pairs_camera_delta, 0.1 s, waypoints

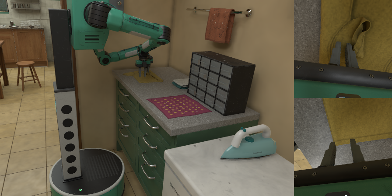R -37 -184 1811, -5 92 38, 94 -8 32, 32. L 2 -245 2064, 8 90 42, -94 21 -27, 11. Base. Camera 1485, 5 -92 -38

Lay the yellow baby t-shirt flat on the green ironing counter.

R: position x=+1 y=-1 z=+0 | L: position x=-27 y=+5 z=-16 rotation rx=-0.2 ry=-0.4 rz=+0.9 | base forward=+0 left=+0 turn_left=+0.0
